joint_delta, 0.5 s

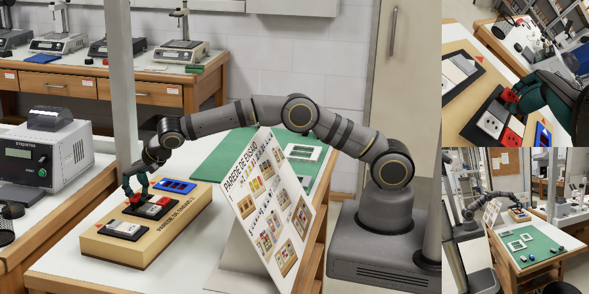R joints -11 54 13 52 -34 45 39, 678 160 97, -2 -1 -100, 99 -10 -2, 19, tips 12 24 104, 17 55 105, 3 55 105. Torso joints 587. Base. Camera 26 1383 793, 30 -88 -38, -95 -32 0

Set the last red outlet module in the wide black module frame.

R483496477524476476525485t500510497i500494498m500497499 B500500500
